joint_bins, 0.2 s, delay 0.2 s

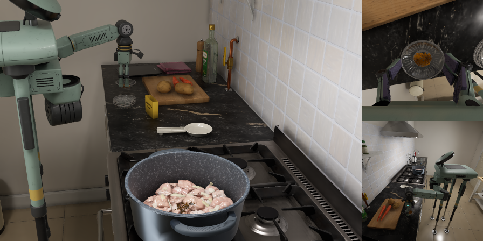R joints -101 106 77 92 73 102 26, 538 413 58, 0 0 -100, -34 -94 0, 94. Torso joints 598. Base. Camera 144 -1512 693, 30 87 -39, 95 -32 2

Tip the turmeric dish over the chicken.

128 128 128 128 128 128 128 189 128 128 128 128
